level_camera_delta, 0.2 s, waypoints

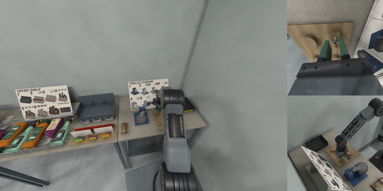R 140 678 618, -1 100 0, -31 0 95, 25. Base. Camera 1582, 0 63 78, 100 0 0

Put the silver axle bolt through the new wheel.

R501508501500499499500 B501500500
